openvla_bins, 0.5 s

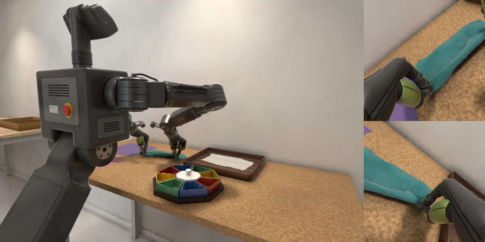R -37 182 1169, -4 98 20, 51 -16 84, 0, tips 13 51 120, 22 43 123, 6 58 125, -10 43 56, -22 42 51. L -216 171 1245, 7 99 12, -53 14 -83, 0, tips 17 -37 123, 23 -44 124, 6 -46 125, -10 -43 56, -22 -41 51. Base. Camera 386, 1 -99 -14

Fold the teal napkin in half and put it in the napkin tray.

128 89 116 130 128 125 0 128 128 128 128 128 128 128 128 128 128 128 128 128 128 128 131 90 124 131 127 127 0 128 128 128 128 128 128 128 128 128 128 128 128 128 128 128 128 128 128
